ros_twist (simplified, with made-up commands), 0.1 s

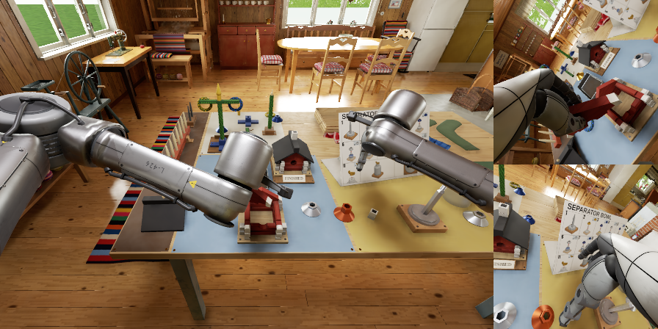R 711 -360 241, 7 7 -99, 86 -51 3, 74, tips 9 -10 133, 16 112 134, 7 47 80, -11 44 71. L 561 2 249, 18 23 -96, -95 29 -11, 13, tips 16 -36 134, 26 -63 136, 7 -65 135, -11 -47 60. Base. Head 0 38. Camera 143 -1 648, 79 0 -62, 0 -100 0

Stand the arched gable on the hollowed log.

right_twist: {linear: {x: 0.000, y: -0.003, z: -0.001}, angular: {x: 0.00, y: 0.00, z: 0.00}}
right_gripper: {position: 0.073}
right_thumb: {thumb_x: 0.000, thumb_y: 0.000, thumb_z: 0.000}
right_index: {index_x: 0.000, index_y: 0.000, index_z: 0.000}
right_middle: {middle_x: 0.000, middle_y: 0.000, middle_z: 0.000}
right_ring: {ring_x: 0.000, ring_y: 0.000, ring_z: 0.000}
left_twist: {linear: {x: 0.034, y: -0.105, z: 0.031}, angular: {x: 0.02, y: 0.01, z: 0.59}}
left_gripper: {position: 0.000}
left_thumb: {thumb_x: 0.000, thumb_y: 0.000, thumb_z: 0.000}
left_index: {index_x: 0.000, index_y: 0.000, index_z: 0.000}
left_middle: {middle_x: 0.000, middle_y: 0.000, middle_z: 0.000}
left_ring: {ring_x: 0.000, ring_y: 0.000, ring_z: 0.000}
cmd_vel: {linear: {x: 0.000, y: 0.000}, angular: {z: 0.00}}
head: {pan: 0.00, tilt: 0.00}
